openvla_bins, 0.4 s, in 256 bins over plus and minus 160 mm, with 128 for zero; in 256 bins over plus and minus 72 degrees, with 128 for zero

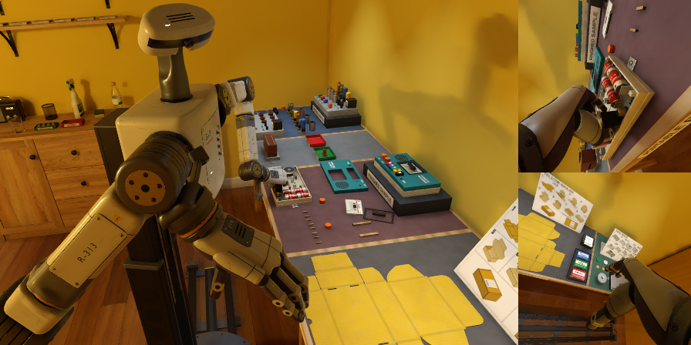R -4 169 524, 5 88 48, 99 3 -16, 96, tips 15 -12 123, 21 106 124, 4 106 125, -13 107 122, -28 104 102. L 85 57 1644, 7 32 94, -99 15 2, 20, tips 16 -22 124, 15 -71 125, 7 -44 67, -10 -41 60, -22 -41 54. Base. Camera 891, -5 -88 -48

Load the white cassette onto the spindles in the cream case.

128 128 128 128 128 128 255 128 128 128 128 128 128 128 128 128 128 128 128 128 128 128 127 118 122 128 128 128 58 127 129 128 128 127 128 127 128 131 128 128 129 128 128 131 128 128 128
